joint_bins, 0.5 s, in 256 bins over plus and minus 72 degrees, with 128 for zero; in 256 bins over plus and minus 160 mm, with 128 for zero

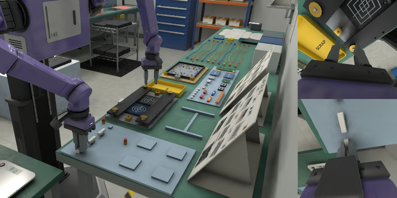R joints 102 54 40 121 -91 -61 -3, 370 -236 32, 0 0 -100, 100 -1 0, 11. L joints 130 -7 -17 125 -117 22 -131, 370 322 81, 0 0 -100, -79 -61 0, 40. Torso joints 822. Base. Camera 895 -836 597, -38 82 -44, 90 43 4

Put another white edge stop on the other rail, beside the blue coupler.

134 131 128 132 133 124 128 0 128 128 128 128 128 128 128 109 128 128 128 128
